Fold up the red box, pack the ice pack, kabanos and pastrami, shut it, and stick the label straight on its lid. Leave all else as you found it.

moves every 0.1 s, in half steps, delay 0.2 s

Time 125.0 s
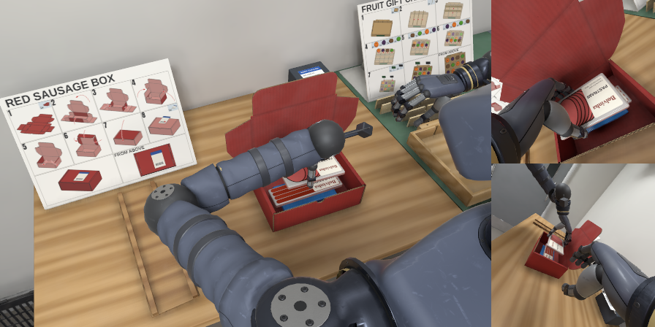C548 R593663432451587491415450485050t515514624i521579625m504580625r487580622l473582609e679622379 L527679408499600500534500406084t514502625i521403627m504403626r487403622l472404607e463638348

hold
L496530502
L492562504
L493570502
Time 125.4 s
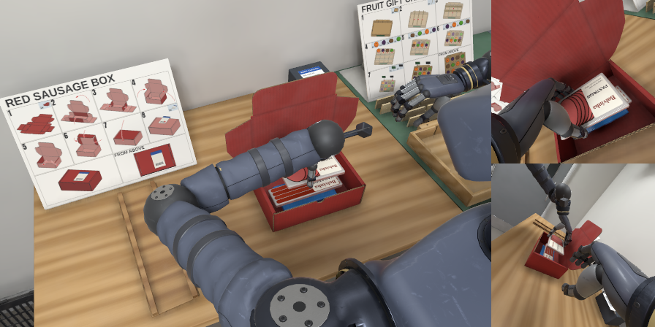C548 R593663432451587491415450485050t515514624i521579625m504580625r487580622l473582609e679622379 L527679408500600500534500406084t514502625i521403626m504403626r488403622l472404607e463638348

L499560502501500498500e503526490
L501546498e502516494
L501532498t501473500i500514502m500508500r500505501
L500516500t500491501i500505501m500503500r500502500
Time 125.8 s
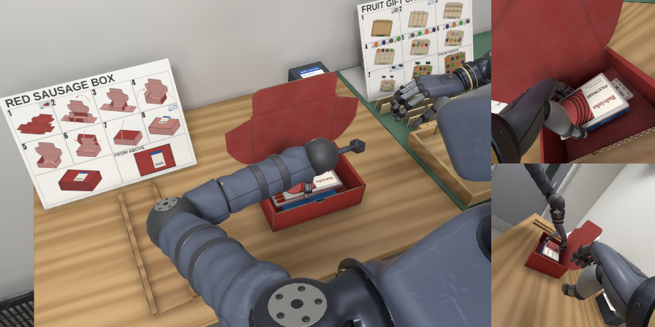C548 R593663432451587491415450485050t515514624i521579625m504580625r487580622l473582609e679622379 L526693409500600500534500406084t514502625i521403626m504403626r488403622l472404607e463644345

Lt500501500i500499500m500499500r500499500l500499500
Lt500502500i500498500m500498500r500498500l500498499
Lt500502500i500497499m500496500r500496500l500497499
Lt500503500m500496500r500495500l500496498
